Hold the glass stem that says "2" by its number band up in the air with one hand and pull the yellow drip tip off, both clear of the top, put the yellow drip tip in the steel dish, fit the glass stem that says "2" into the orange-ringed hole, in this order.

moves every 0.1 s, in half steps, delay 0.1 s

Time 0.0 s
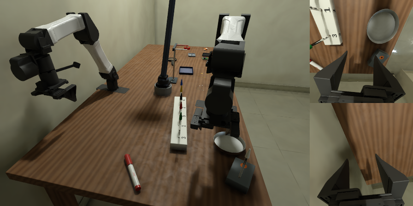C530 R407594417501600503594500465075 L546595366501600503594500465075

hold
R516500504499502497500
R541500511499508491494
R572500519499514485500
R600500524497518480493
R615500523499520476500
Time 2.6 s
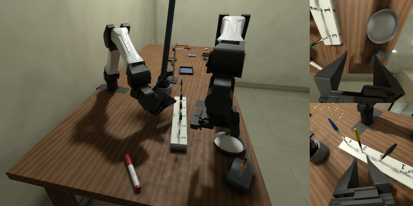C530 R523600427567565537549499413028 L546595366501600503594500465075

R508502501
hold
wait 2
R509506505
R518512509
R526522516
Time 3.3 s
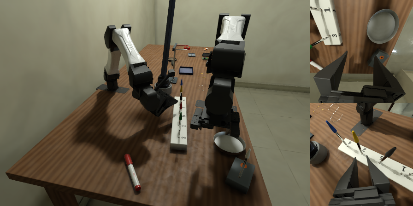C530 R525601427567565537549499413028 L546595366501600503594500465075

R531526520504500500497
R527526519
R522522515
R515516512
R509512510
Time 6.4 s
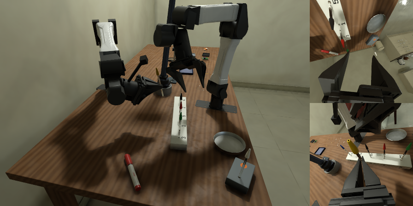C530 R506576411587541527521519404005 L535573397518578440585457470064

R488500493 L467470530463508512496
R493498495 L464472531466508515500
R497500497503502499500 L462470532468510517500
L458470535469512520500
L453470538471512521496
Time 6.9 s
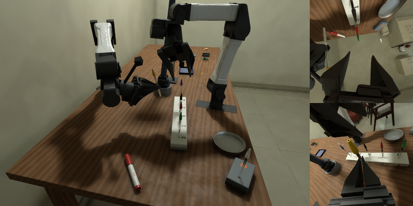C530 R504576410588540526519520404005 L524566405500559419589463473060

L450470541472514523500
L447468544474514524500
L446470546477514526500
L444474545482514525500
L452482535485512522500
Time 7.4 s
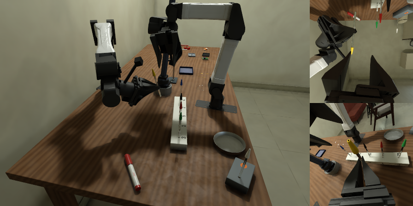C530 R504576410588540526519520404005 L510559416478539411592478468056

L458486520490510520500
L468494498494506515500
L479502481495502507500
L488504476
L492502476496500500500
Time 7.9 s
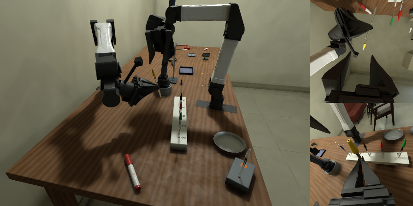C530 R504576410588540526519520404005 L502558416470532410592486464056

L496500481
L499500487
hold
hold
hold
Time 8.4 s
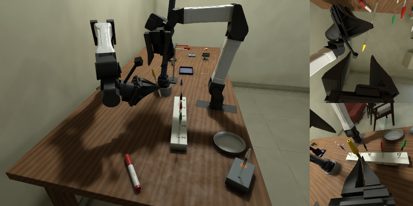C530 R504576410588540526519520404005 L501558413470531410592486464056

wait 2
L501506486503500499500
L500514472506500496491
L497520458507502494500
L493520452505502493484
L493518452503502497500
L492512458502502501490
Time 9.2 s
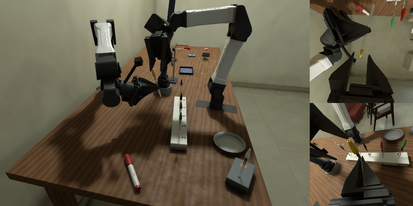C530 R504576410588540526519520404005 L500563405471536411591483463038

L492506471
L494502483
L497498492
L500498496
hold
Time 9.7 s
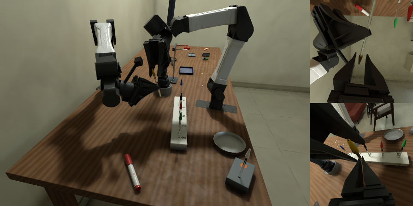C530 R504576410588540526519520404005 L499564400470536412591484463028

L501500498500500500472
L500500500
hold
hold
hold
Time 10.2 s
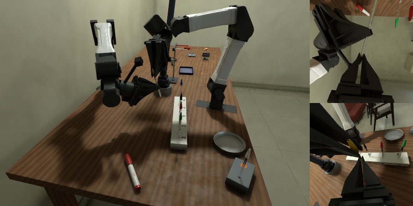C530 R505576410588540527520521404005 L498564400470536412591485462009

hold
R497508501501500503500 L501490496497498503500
R499518504502498505500 L498480493496496509500
R497528503503498510500 L497472490495494513500
R494534504504498512500 L495464490494494515500
R494542504505498515500 L494458489491494518500
R493548506504498517500 L492450488491492522500
R493552508505498519500 L492446486491490524500
R495556509 L491442486490490526500
R495558509507496522500 L491438484490490526500
R495556509 L492440486491492524500
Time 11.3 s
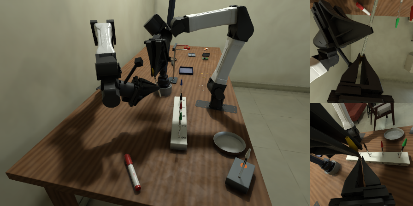C530 R505579411586542527519522404005 L498562399470534411593488464009

R495534507 L499460491492494516500
hold
hold
hold
L512492502503498503500
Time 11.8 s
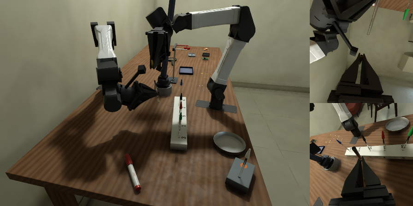C530 R504584412583547529519526405005 L497556398469528409594495466009

L525484508507498505500
L544476502513498510500
L562474490523498513500
L578480476529498513500
L587494465532498510500
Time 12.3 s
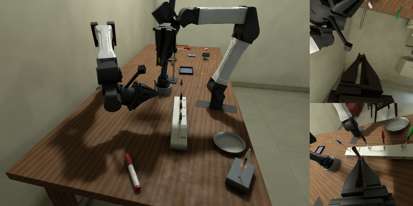C530 R504584412583547529519526405005 L507552397468537413595505468009

L593516459533496502500
L593534459534496496500
L587554459535496488500
L581570458534496483500
L578580459534496479500
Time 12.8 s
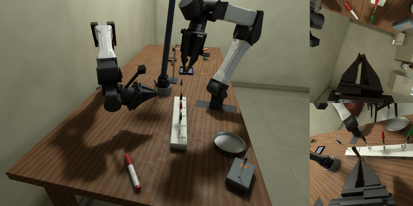C530 R504584412583547529519526405005 L528560386474562426596510475009

L577586461534496479500
L574590464536498480500
L572592468537500482500
L572594474538500485500
L573594483537500487500
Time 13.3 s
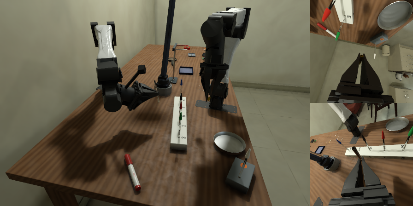C530 R504584412583547529519526405005 L547581377489584447598500479009

L575594490537500488500
L572590496535500492500
L569586505534500496500
L562580511533502498500
L548564514526502499500
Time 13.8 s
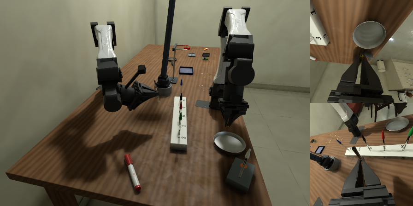C530 R504584412583547529519526405005 L564603376496597475598499479009

L536548512519502501500
L522530511511500500500
L513518505506500500500
L506510502504500501500
hold
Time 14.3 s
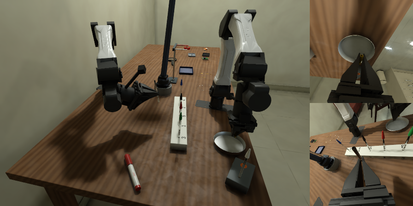C530 R504584412583547529519526405005 L571611378496599487598501479009

hold
hold
hold
L496512499
L490522498501500503500
L486532499
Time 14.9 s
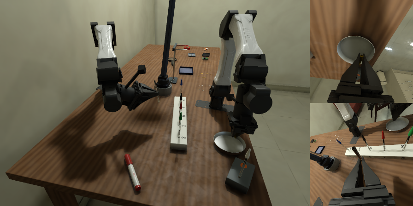C530 R504584412583547529519526405005 L570614378495599487598502479009

L482534497501500503500
L484528498501500503500
L490518498501500503515
L494510500
hold
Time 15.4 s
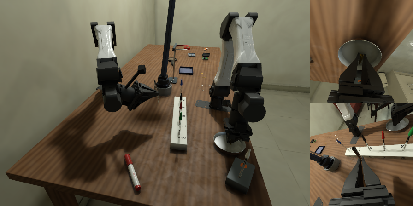C530 R504584412583547529519526405005 L567619377493599488598504479024

hold
hold
hold
R508506490494498504500 L497488501
R515506478488496504500 L496470500500500500500
R525504463480494503500 L488448498496504500500
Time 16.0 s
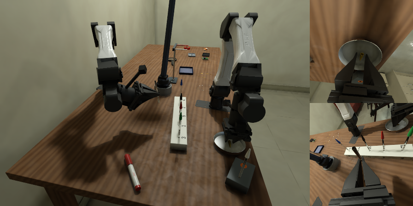C530 R505584410582549528520522405005 L567617377494599489598504479024

R533504453476492501500 L478434496491508501500
R535504454476492501500 L464428499486514503500
R530504462478494500500 L451428505483518504508
R523502473483494500500 L441426514479524505500
R519502479487496499500 L436420522476526506506
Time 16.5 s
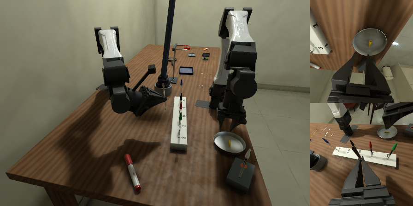C530 R512584400581554523525504403005 L557600378489597478594503465032

R513502488493498502500 L436418533476528508500
R508502495496498500500 L437416542475528510507
R506502496 L443422547476528512500
L446426550478530513506
L450436551478528513500
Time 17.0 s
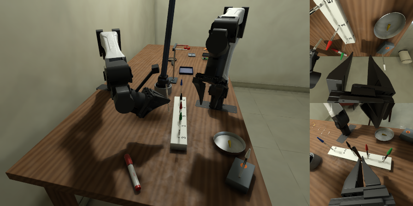C530 R514584398581555522526500403005 L542581387472589463581501442051

L448444551478528513504
L444456545479528515500
L439468534480528518500
L434482526481526516500
L434494520483524515500
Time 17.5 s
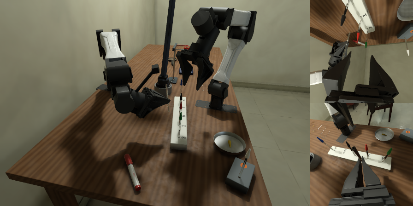C530 R514584398581555522526500403005 L528571397450576458564500423055

L446502513489518513500
L460504510492512510500
L472502506495508507500
L483500504496506505500
L493500502
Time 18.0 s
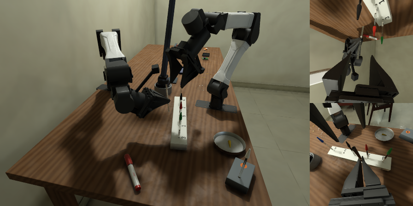C530 R514584398581555522526500403005 L518572400440569460555499417055

hold
L497502501
hold
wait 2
L493508495
L485516490500500500491
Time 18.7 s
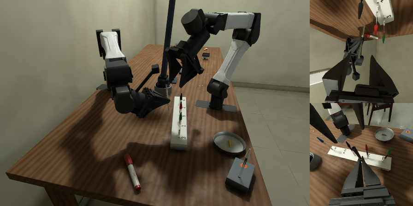C530 R514584398581555522526500403005 L517572400439569459555499416055

L476524484
L470528482498500499485
L470528482
L473524485500500500489
L481516488
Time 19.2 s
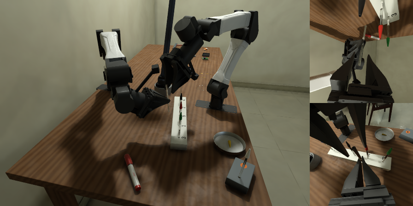C530 R514584398581555522526500403005 L511578396440568459555499416025

L488510493
hold
L498506499
hold
L499504502501500498476
hold
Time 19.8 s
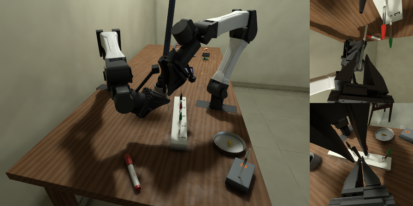C530 R514584398581555522526500403005 L509579395440568459555498416016

hold
L497502501500500500500
hold
hold
R502502501502500501531
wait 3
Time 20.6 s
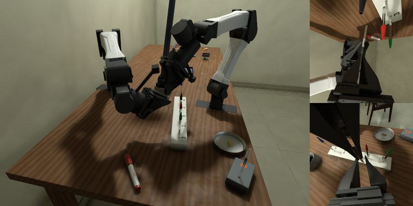C530 R514584398581555522526500403036 L510579395440569459555498417005

R496498499
R485492494
R477484493
R464478488
R466478489 L508506495500496500500
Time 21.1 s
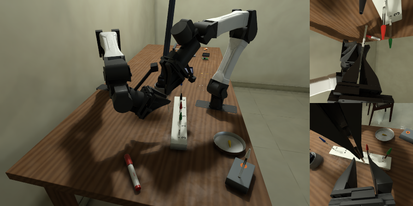C530 R511582397580555522526501404036 L510579395440569459555498417005

R475486492 L529510486499488502500
R487494495500500500500 L552518475499478502500
L572522464499470504500
R499500497 L581524456496464505500
L581524452496462505500
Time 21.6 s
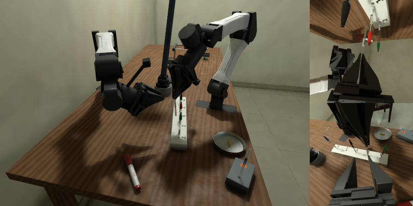C530 R507579396580555522526500404036 L521583389447568449568499427005

L578520449498462506500
L576516443499462504500
L575510439497462503500
L575504435496464505500
L577502429496464505500
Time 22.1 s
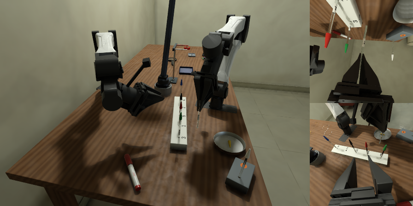C530 R507579396580555522526500404036 L540586375464564432588500453005

L577502423497464503500
L576500420497468501500
L573498421497470503500
L565502431497476503500
L553510446497482503500
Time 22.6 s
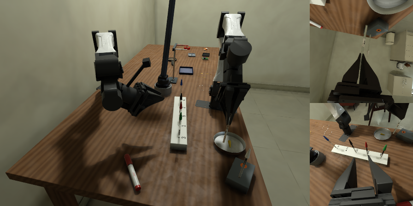C530 R507579396580555522526500404036 L558587357484562423598501480005

L539514461497488501500
L525514473497492501500
L515510484497496501500
L507508492
L504506495
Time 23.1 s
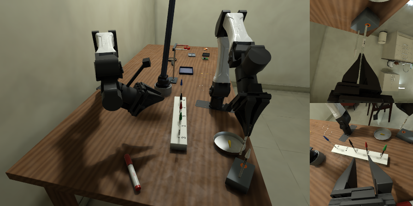C530 R507579396580555522526500404036 L566590349490561421599502489005

hold
hold
hold
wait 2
L502502490
L502504477
